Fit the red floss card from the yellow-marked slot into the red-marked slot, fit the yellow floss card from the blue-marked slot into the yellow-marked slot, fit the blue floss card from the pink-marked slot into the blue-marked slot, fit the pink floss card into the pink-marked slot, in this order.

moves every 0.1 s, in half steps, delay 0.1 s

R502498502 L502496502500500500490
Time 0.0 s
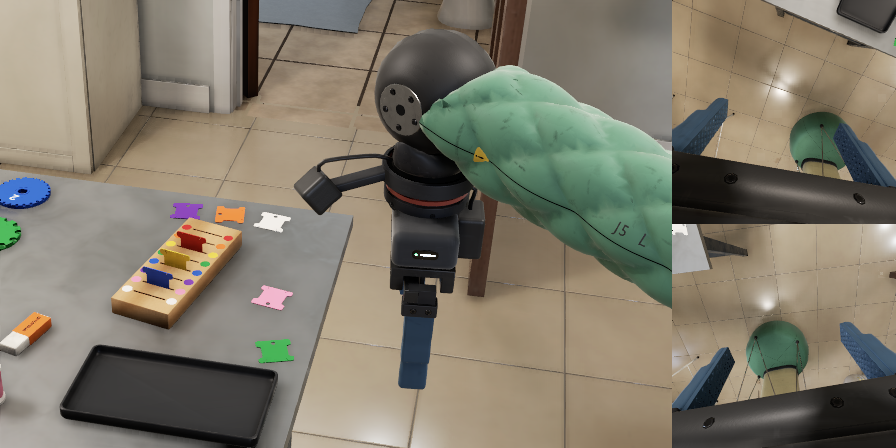C532 R542617598500600500506500600110e603582707 L522638431500600500506500600110e622602355

L489500526500502500500
L467506563500506500480
L452512592500510500500
L448514597500512500490e408466553
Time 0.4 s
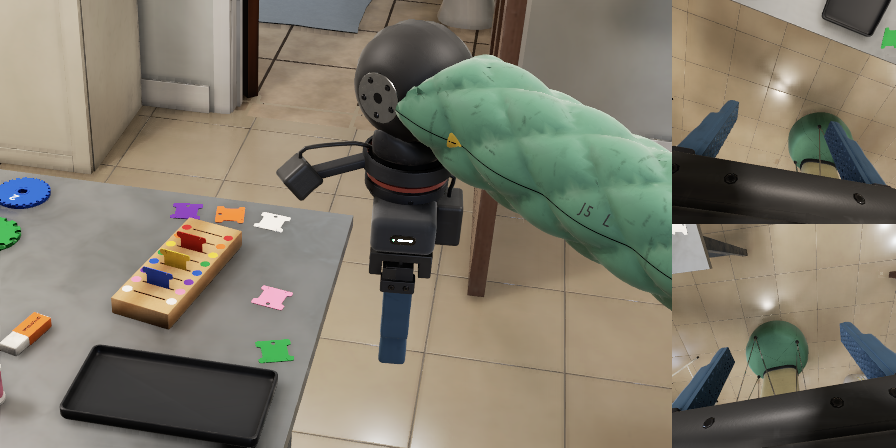C532 R542617598500600500506500600110e603582706 L515640442500600500510500600090e611598361

R503498504 L450512594500510502500e409466559
L452510592500510502489e411472561
R506496501 L452512594500510502500e410478565
L450512594500510502490e409482571
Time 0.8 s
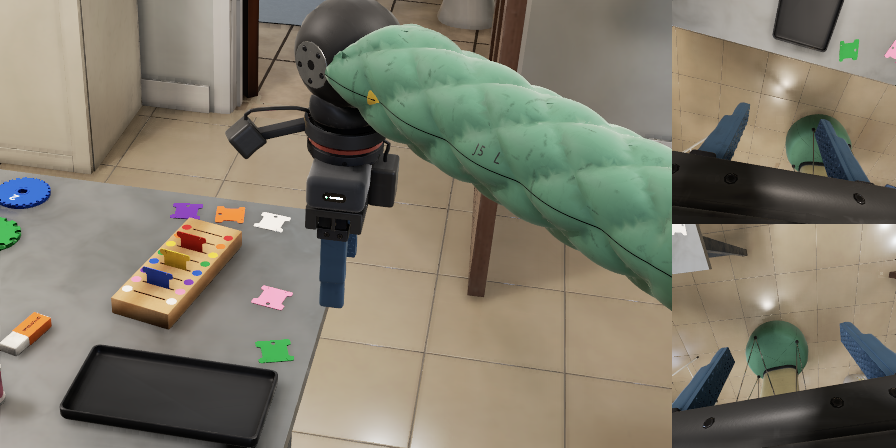C532 R542617598500600500506500600110e603581706 L504643461500600500517500598069e595592372

L448514597500510500500e410486575
R500498502 L450512592500510500490e414490576
L450512594500510502500e417492580
L450512594500512502490e418498584
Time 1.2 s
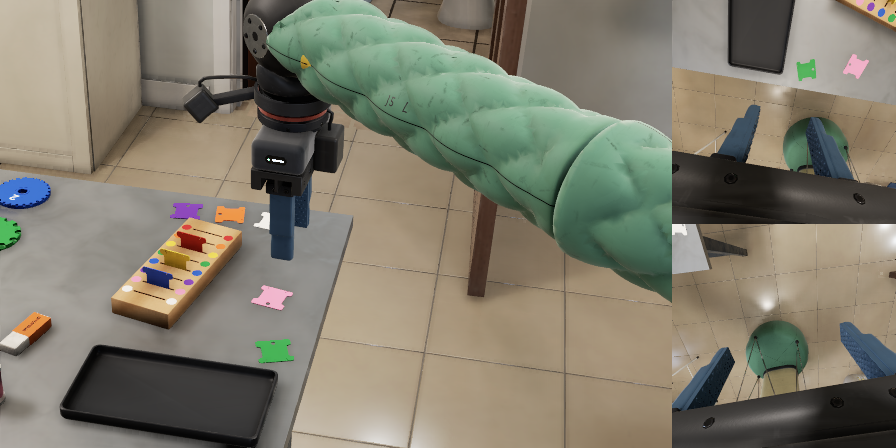C532 R541617598500600500506500600110e603581706 L493647481500600500525500597049e578588387

L450512594500512502500e422502585
L448512597500510502490e423502591
L450514594500510502500e427506592
L450514592500510500491e433506593
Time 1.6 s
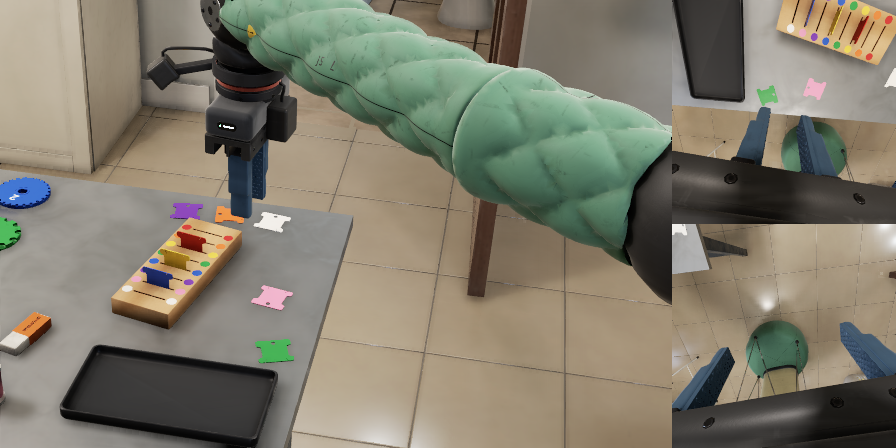C532 R542617598500600500506500600110e603581706 L482650501500600499532500595029e564588404

L451514588500510500500e436512595
L456516581500510502500e445516587
L463526566e453522576
L471534554e459526566
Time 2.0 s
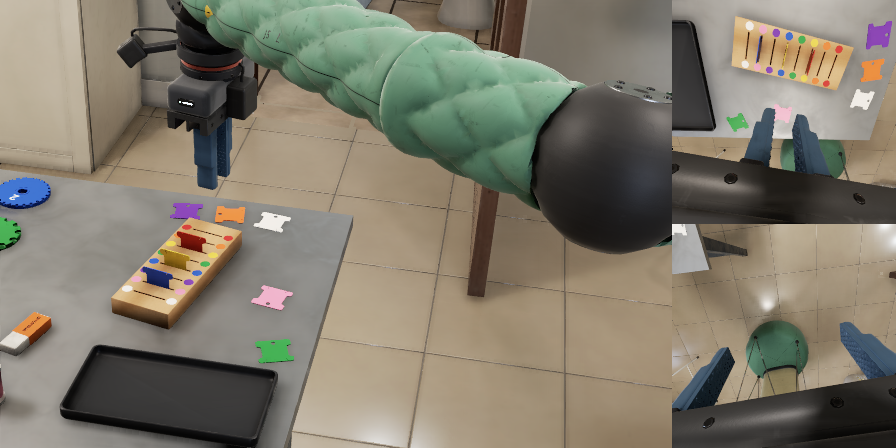C532 R542617598500600500506500600110e603581706 L472654518500600499538500592020e553589421

L483530531
L494514513
hold
hold
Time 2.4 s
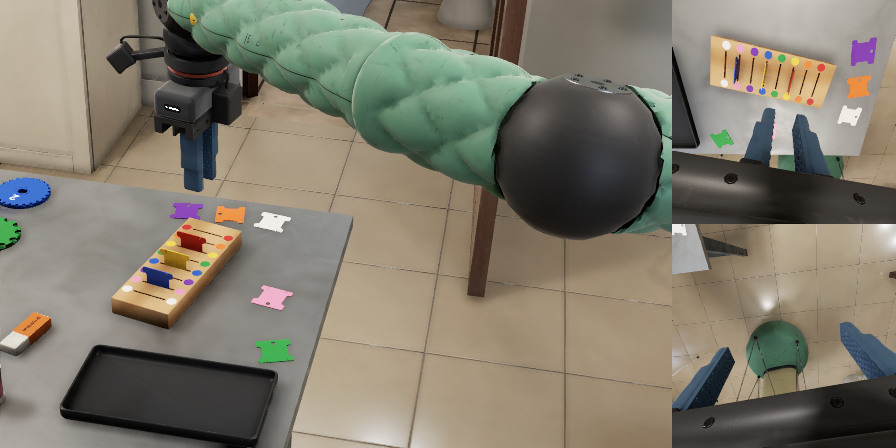C532 R542617598500600500506500600110e603581706 L469659523500600500538501592020e550591425

hold
hold
hold
L503496495
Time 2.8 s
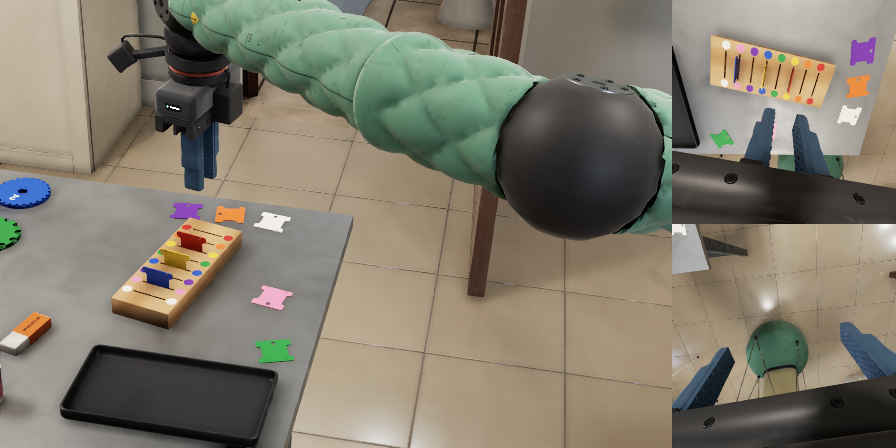C532 R542617598500600500506500600110e603581707 L469659523500600500538501592020e550591425

hold
hold
L502496498
hold
L500504500500502500497
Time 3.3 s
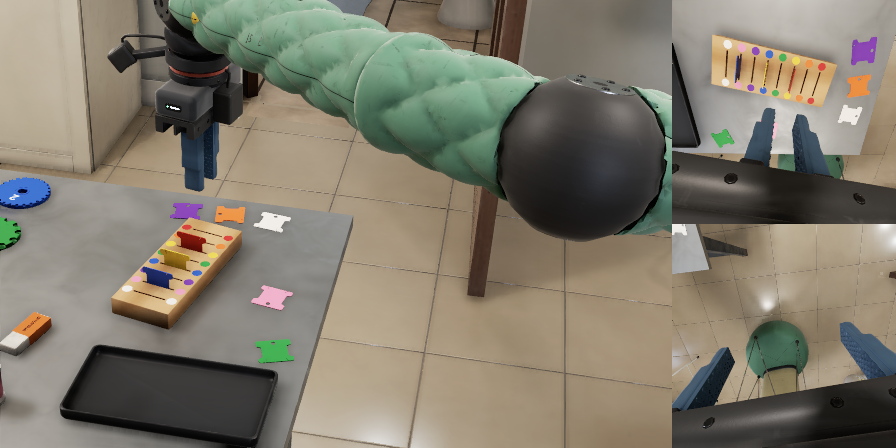C532 R542617598500600500506500600110e603581706 L470658523500600500538500592020e550591425

L495534505502500500500
L488564510
L484578513e475544533
L486574513500500500500
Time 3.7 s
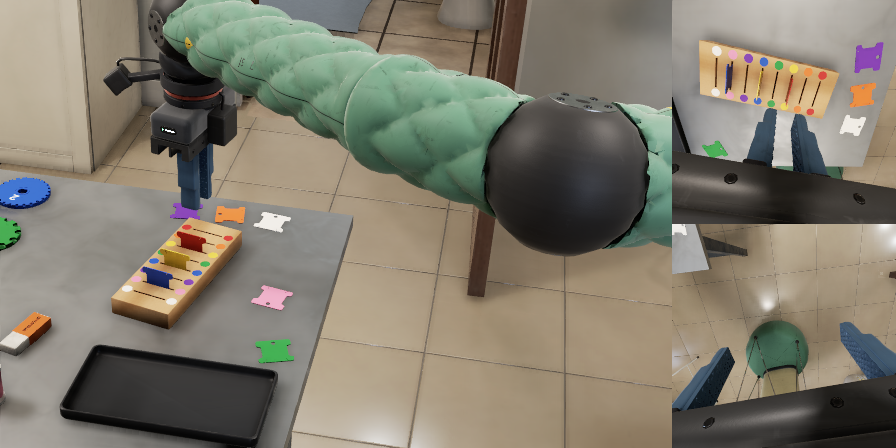C532 R542617598500600500506500600110e603581706 L467670525500600500538500592017e548597428

L493558507
L500544502
L504528497
L504516497
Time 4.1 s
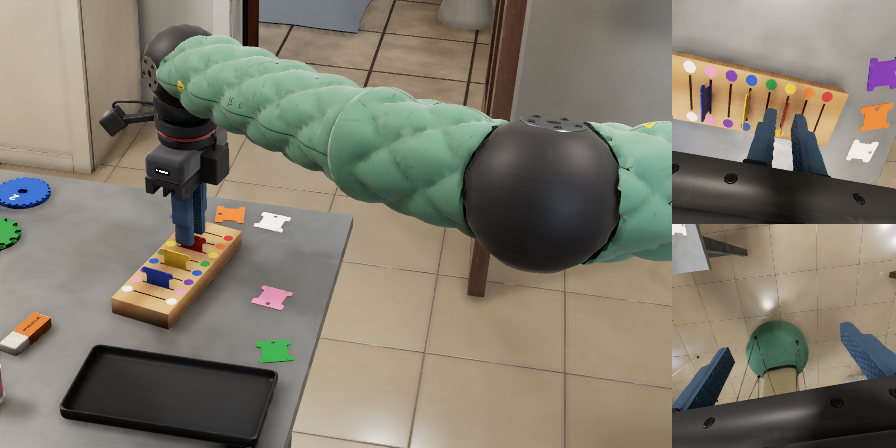C532 R542617598500600500506500600110e603581706 L466681526500600500538500592017e546602429

L502508498
hold
hold
hold
L504496499500500500483
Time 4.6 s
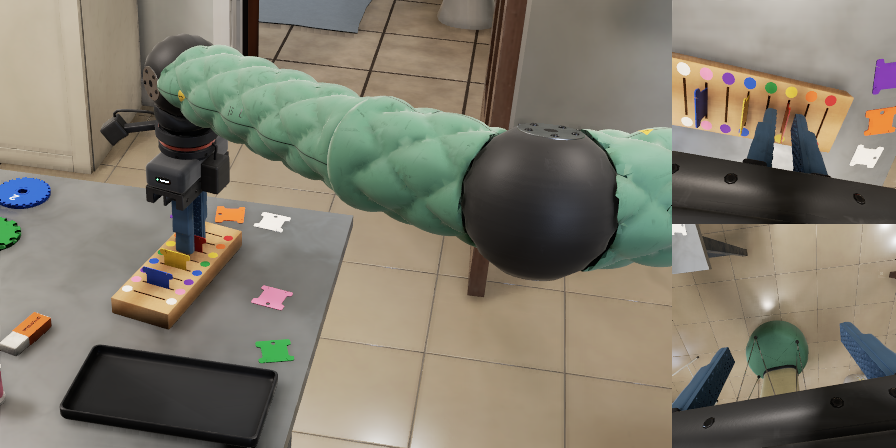C532 R542617598500600500506500600110e603581707 L466682526500600500538500592017e546603429

hold
hold
hold
L502494498
L502484498
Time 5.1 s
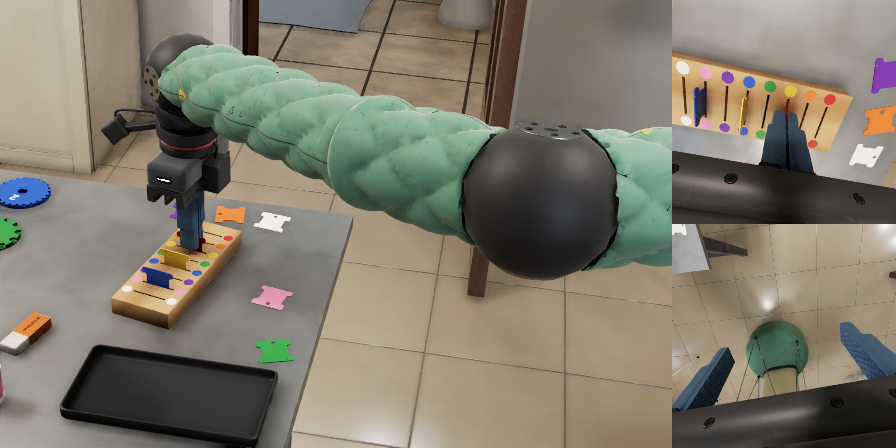C532 R542617598500600500506500600110e603581706 L466682526500600500538500592000e546603429

L502472498e496494513
L502468500e496492513
L503470504e495496515
L510480521e490500524
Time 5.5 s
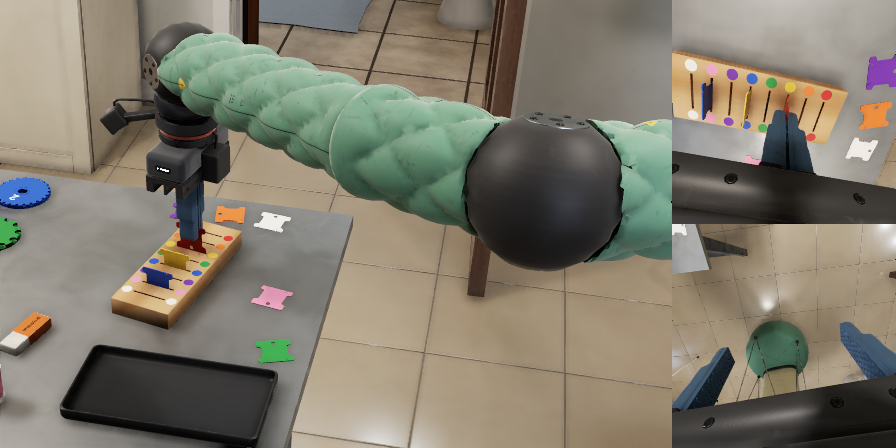C532 R542617598500600500506500600110e603581707 L466677526500600500538500592000e546600430

L517488536
L520496543
L517502536
L512506520
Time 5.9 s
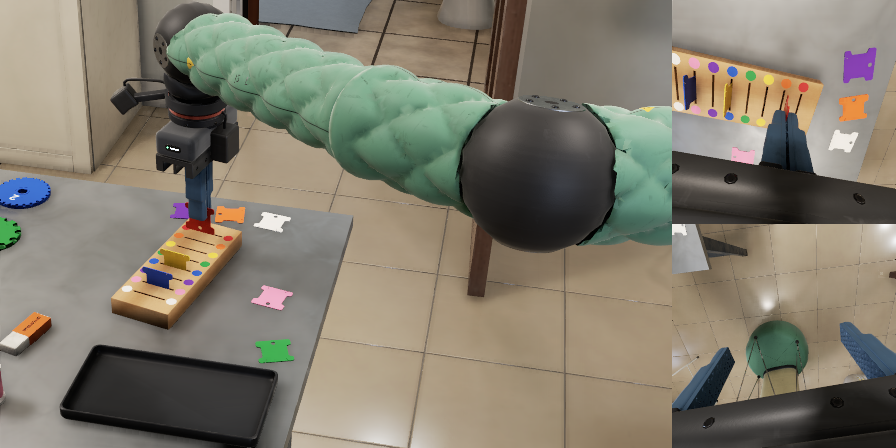C532 R542617598500600500506500600110e603581706 L469676533500600500538500592000e545599434

L505506505
hold
hold
hold
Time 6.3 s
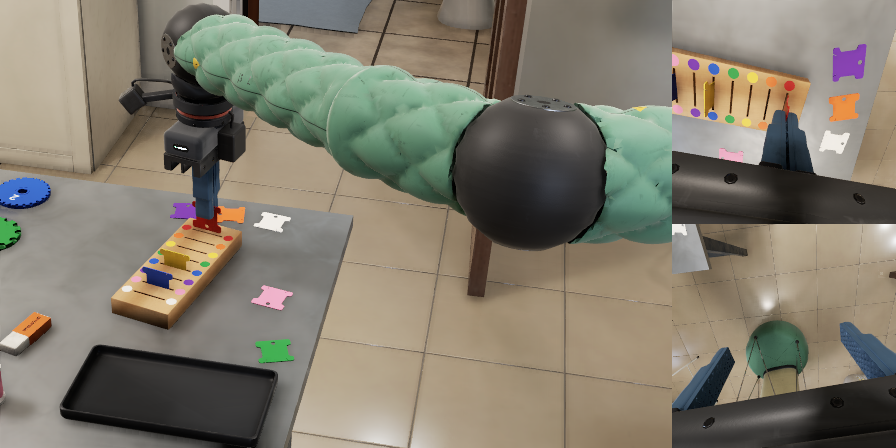C532 R542617598500600500506500600110e603581706 L470677535500600500538500592000e544600434

hold
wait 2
L502496500
hold
hold
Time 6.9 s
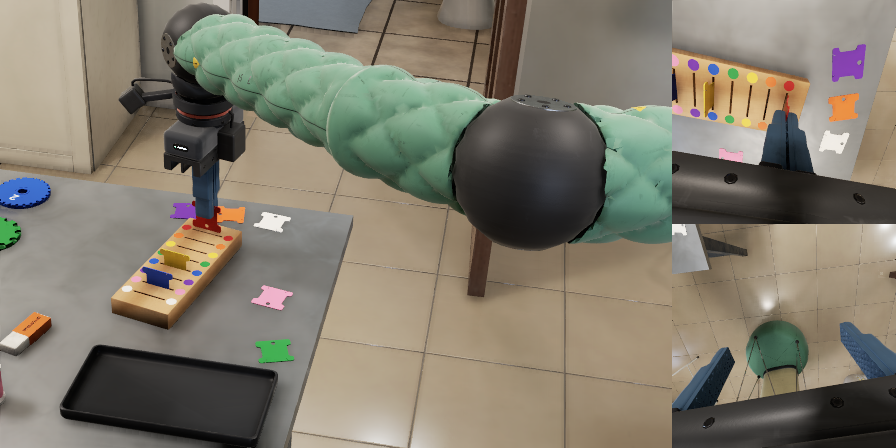C532 R542617598500600500506500600110e603581706 L470677536500600500538500592000e544600435

hold
L504498497
L504500497
L504504497500498502500
L502506498
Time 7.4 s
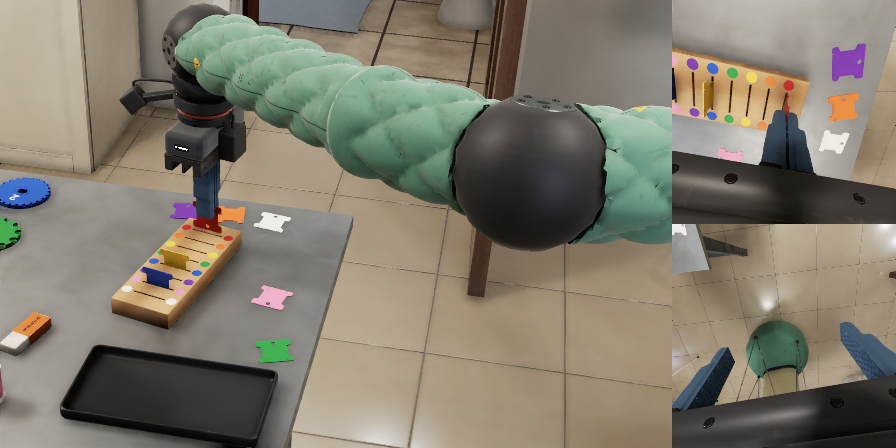C532 R542617598500600500506500600110e603581706 L470678535500600500538500593000e544600434

L502508498
L502508498
L504508499
L502508500
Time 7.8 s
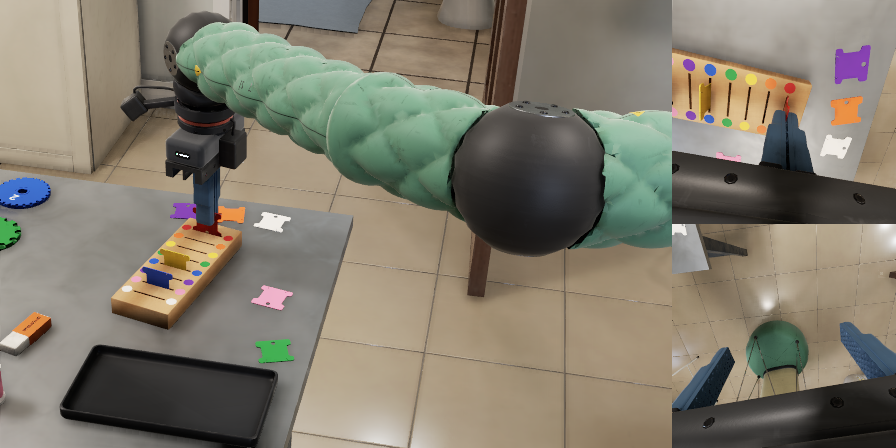C532 R542617598500600500506500600110e603581706 L470680535500600500537500593000e544601434

L502508498e494510513
L502508498
L504504497
hold
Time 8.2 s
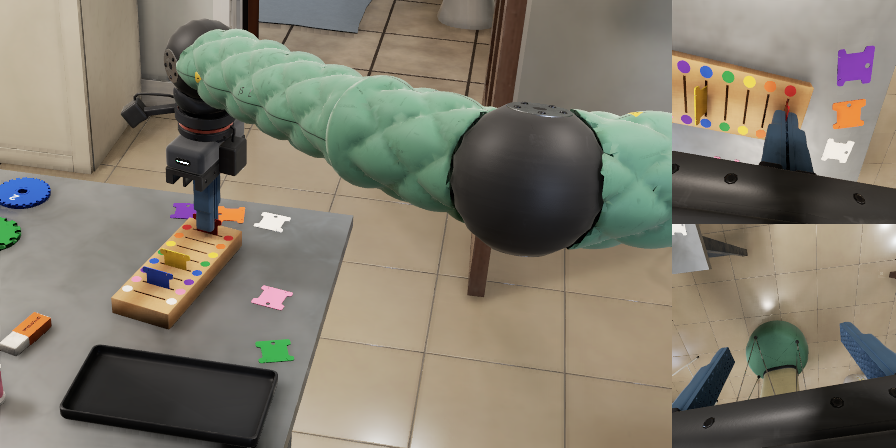C532 R542617598500600500506500600110e603581706 L470682535500600500537500593000e544601435

L502498498
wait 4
L502500498
hold
hold
L502500498500500500516
hold
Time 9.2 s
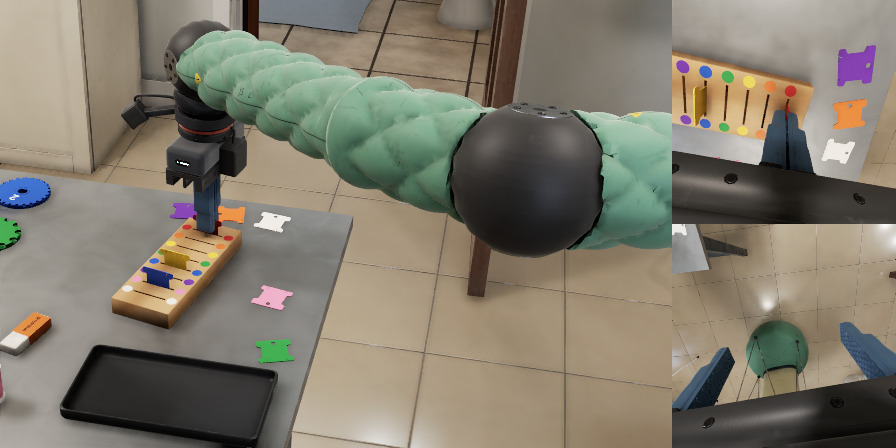C532 R542617598500600500506500600110e603581706 L470682535500600500537500593005e544602435

hold
hold
L504492497
L502476498
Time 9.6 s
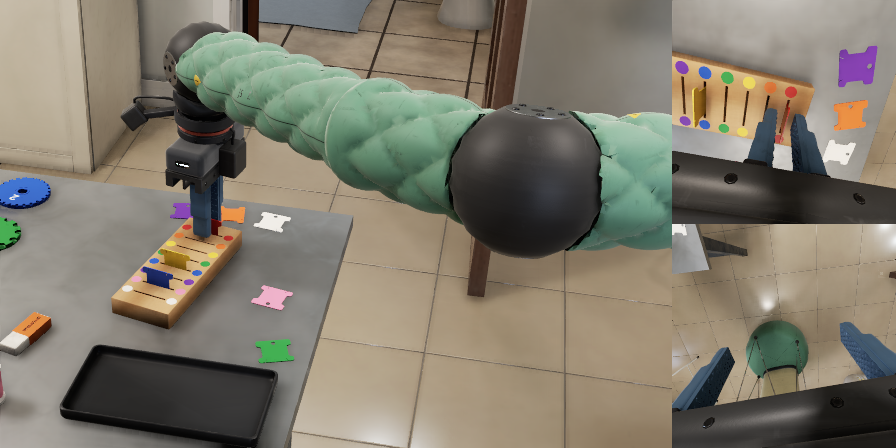C532 R542617598500600500506500600110e603581706 L470682535500600500537500593016e544602434

L501462496
L495464483
L488474468
L480484447e505504485
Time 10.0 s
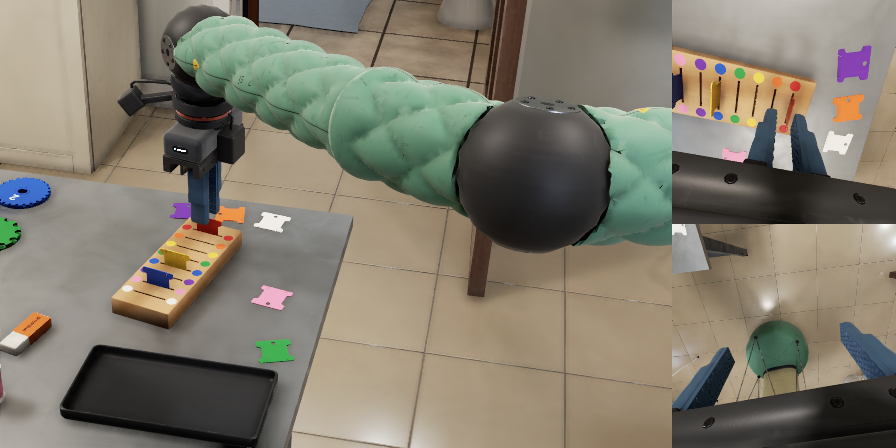C532 R542617598500600500506500600110e603581706 L469676532500600500537500593016e545600432

L476494433e508506478
L475502429
L480510443
L487518462
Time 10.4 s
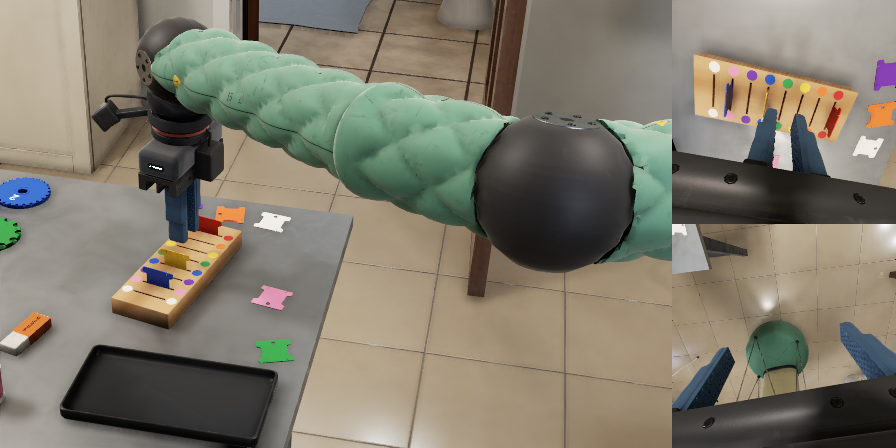C532 R542617598500600500506500600110e603581707 L463676519500600500537500593016e548600426

L494524481
L499522494500500500500
L502518498
hold
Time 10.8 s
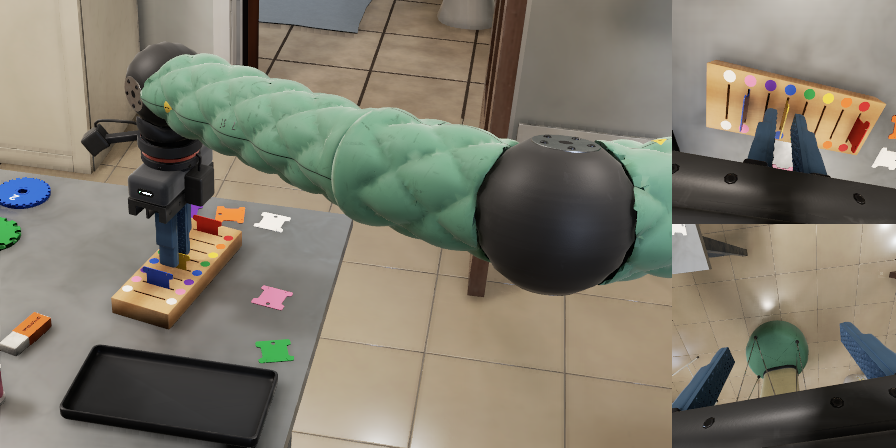C532 R542617598500600500506500600110e603581706 L462681517500600500537500593016e548603425

L502502498
hold
hold
L502496500500500500484
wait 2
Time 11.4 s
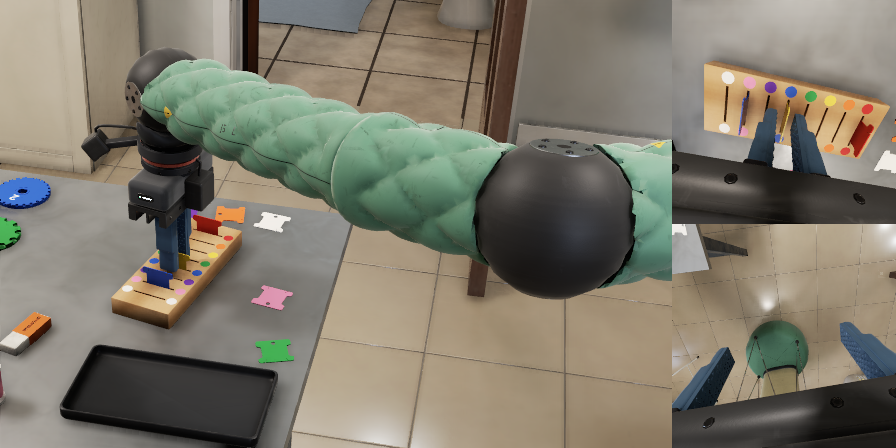C532 R542617598500600500506500600110e603581707 L462682517500600500537500593016e548604425

hold
hold
hold
L504494497
L502484498e496500511
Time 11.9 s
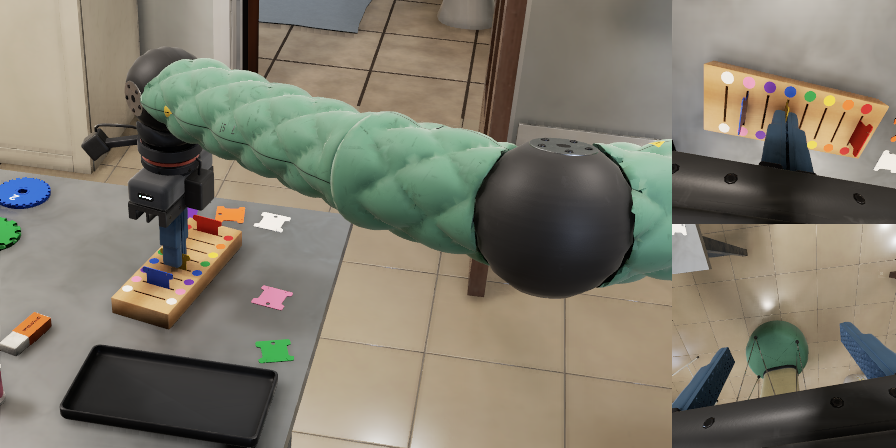C532 R542617598500600500506500600110e603581707 L462682517500600500537500593000e548604425

L502472498e494496513
L502468500e496492513
L505472503
L510480521
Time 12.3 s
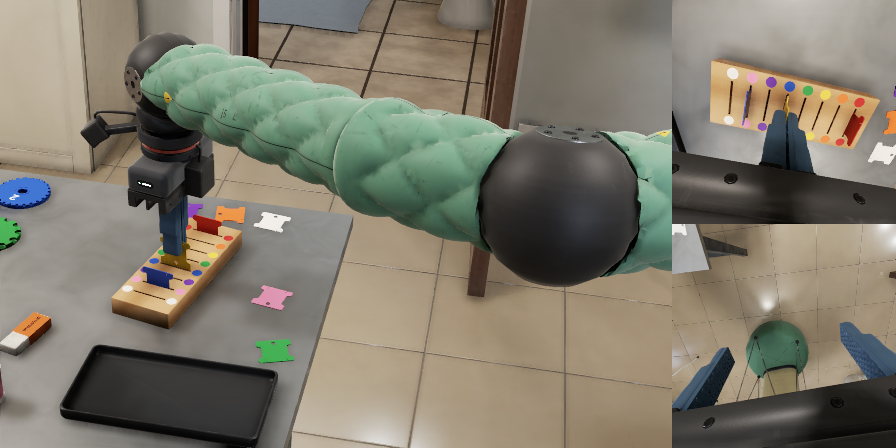C532 R542617598500600500506500600110e603581707 L463677517500600500537500593000e548600425

L517488536
L520498541
L518502533
L512506520
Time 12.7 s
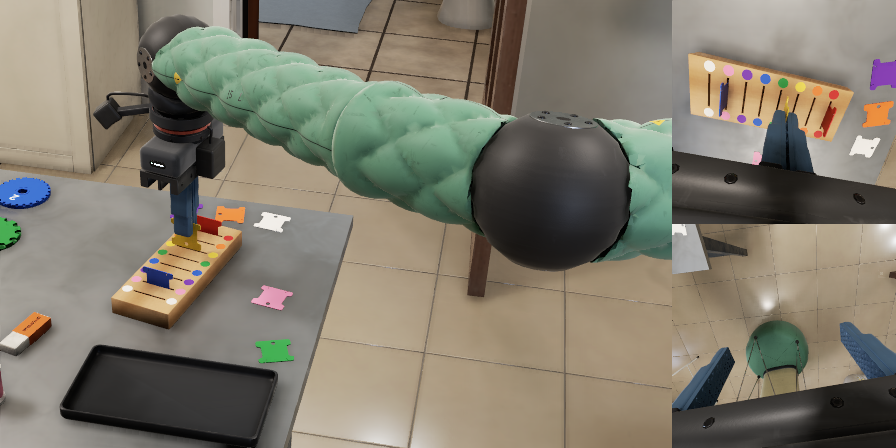C532 R542617598500600500506500600110e603581706 L466676525500600500537500593000e547600429

L505504505
L502502498
hold
hold
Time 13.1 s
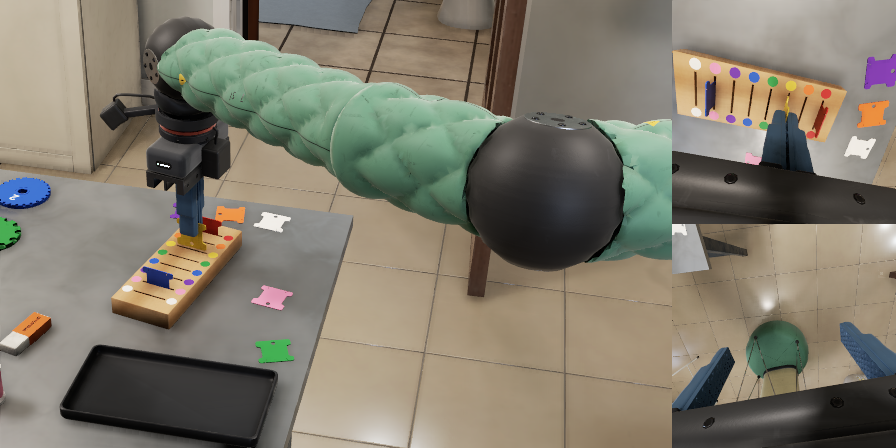C532 R542617598500600500506500600110e603581706 L466677526500600500537500593000e546601429

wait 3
L502498500
L502500500
L502504500500500502500
L502508500
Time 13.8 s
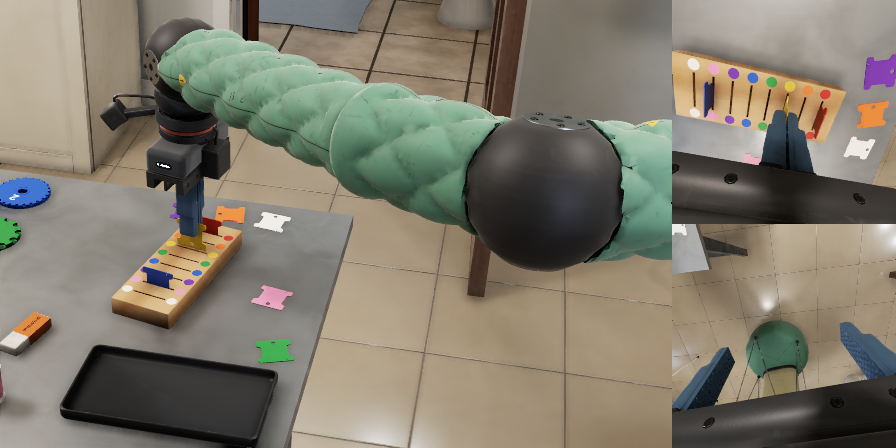C532 R542617598500600500506500600110e603581706 L466678526500600500537500593000e546601429

L504508497
L502508498e492512514
L502508498e492512514
L502508500e492514514
